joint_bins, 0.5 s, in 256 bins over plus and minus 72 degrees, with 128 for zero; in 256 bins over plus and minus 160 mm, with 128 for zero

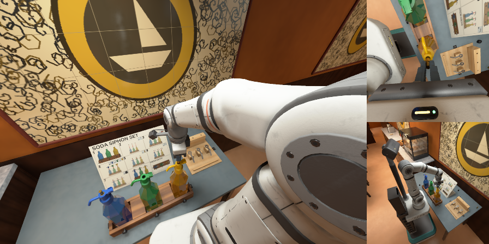R joints -11 -11 138 0 52 -73, 337 51 1092, 1 0 -100, 99 -11 1, 9. Torso joints 538. Base. Camera 5 126 1578, 73 -21 -65, -28 -96 0

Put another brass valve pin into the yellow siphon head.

128 129 129 128 126 128 16 128 128 128 128
